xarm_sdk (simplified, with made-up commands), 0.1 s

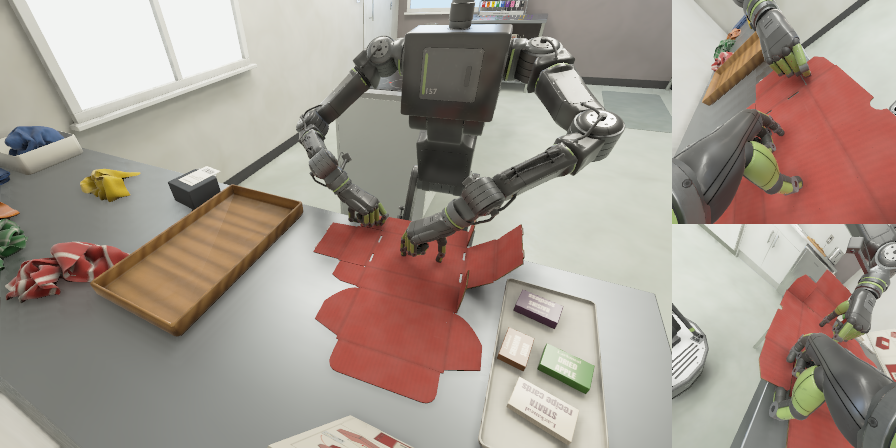R 439 -129 858, -1 10 -100, 4 99 10, 26, tips 16 18 106, 17 75 107, 6 44 74, -10 40 66, -21 39 60. L 531 43 877, 1 -1 -100, -12 99 -1, 48, tips 14 -3 124, 15 -88 126, 6 -44 74, -9 -40 66, -22 -39 60. Base. Camera 1168 131 1450, -71 -36 -60, -41 91 -6
right.set_servo_cartesian([438.7, -128.6, 858.1, 174.5, -0.5, 177.6])
right.set_gripper_position(230)
right.move_thumb(15.9, 18.4, 106.2)
right.move_index(16.5, 75.3, 107.0)
right.move_middle(6.1, 43.5, 74.4)
right.move_ring(-9.8, 40.1, 66.1)
right.move_little(-21.3, 39.2, 59.9)
left.set_servo_cartesian([531.0, 43.3, 876.7, -179.3, 0.5, -173.0])
left.set_gripper_position(427)
left.move_thumb(14.1, -2.7, 123.8)
left.move_index(15.2, -87.9, 125.6)
left.move_middle(6.0, -43.8, 74.3)
left.move_ring(-9.4, -40.1, 65.9)
left.move_little(-21.6, -38.9, 59.6)
base.move(0.0, 0.0, 0.0)

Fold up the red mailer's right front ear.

right.set_servo_cartesian([438.8, -120.9, 854.2, 174.3, -0.8, 177.7])
right.set_gripper_position(234)
right.move_thumb(16.2, 18.6, 106.1)
right.move_index(16.5, 75.4, 107.0)
right.move_middle(6.1, 43.5, 74.5)
right.move_ring(-9.8, 40.2, 66.5)
right.move_little(-21.1, 39.3, 59.9)
left.set_servo_cartesian([529.7, 45.5, 864.8, -179.9, 0.0, -173.0])
left.set_gripper_position(437)
left.move_thumb(16.0, -2.9, 124.6)
left.move_index(15.2, -91.3, 125.5)
left.move_middle(6.0, -43.8, 74.5)
left.move_ring(-9.5, -40.7, 65.4)
left.move_little(-21.5, -39.0, 59.7)
base.move(0.1, 0.1, 0.0)
